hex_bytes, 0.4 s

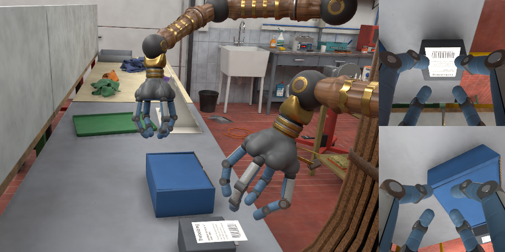R -91 403 1085, 5 97 -25, 53 -24 -81, 47, tips 0 -34 179, 33 0 179, 0 33 179, -33 0 179. L 145 407 684, -39 92 -6, 75 28 -60, 64, tips 0 42 179, 41 0 179, 0 -41 179, -41 0 179. Base. Camera 558, 2 33 95, 100 -6 0

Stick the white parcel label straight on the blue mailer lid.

8008057FF800800800C1D80080080080080080080080080080080080085686191382D7BB7E8ACA800800800800800800800800800800800800800800800
